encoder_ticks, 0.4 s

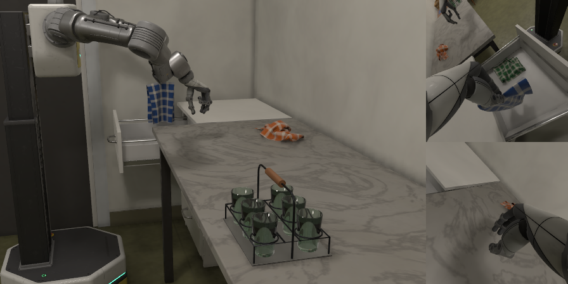R joints 64 64 -91 123 28 -53 80, 596 -186 923, -1 0 -100, 96 29 -1, 29, tips 15 28 134, 25 73 135, 7 74 135, -11 44 71. L joints 52 83 -62 97 110 -70 -72, 553 497 955, 0 29 -96, 2 96 29, 0, tips 17 -41 135, 18 -57 136, 7 -49 67, -11 -47 60. Torso joints 776. Base. Camera 136 -2082 1319, 26 93 -26, 96 -27 0
2774,2782,1017,3449,2370,1441,2958,29,15,28,134,25,73,135,7,74,135,-11,44,71,2644,2997,1343,3148,3299,1256,1233,0,17,-41,135,18,-57,136,7,-49,67,-11,-47,60,776,0,0,2048

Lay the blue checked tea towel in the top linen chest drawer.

2774,2782,1017,3450,2370,1441,2958,30,15,28,134,25,73,135,7,74,135,-11,43,71,2617,2989,1341,3095,3291,1261,1177,0,19,-60,129,21,-39,129,7,-49,68,-11,-46,61,776,0,0,2048
